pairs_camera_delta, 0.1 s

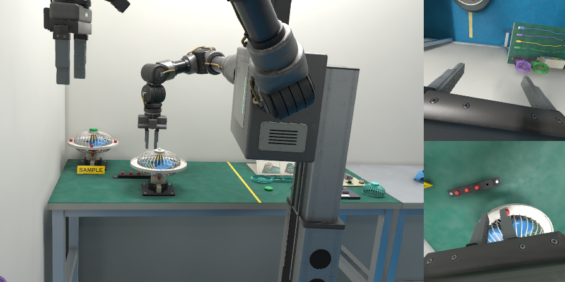R -242 19 1742, -7 97 22, 98 3 19, 22. L -253 -120 791, -7 97 22, 6 22 -97, 110. Base. Camera 1368, 7 -97 -22

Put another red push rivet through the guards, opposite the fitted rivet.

R: position x=-32 y=+22 z=+25 | L: position x=+0 y=+1 z=+0 | base forward=+0 left=+0 turn_left=+0.0
